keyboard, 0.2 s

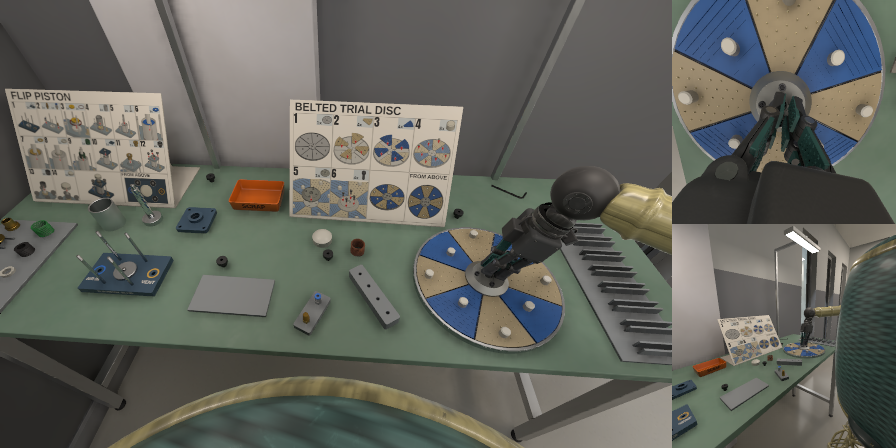R 347 551 389, -22 97 6, 27 0 96, 8. Base. Head 17 47. Camera 609, 0 73 69, 100 0 0

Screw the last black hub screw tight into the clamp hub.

> d3 w5 e20 x8
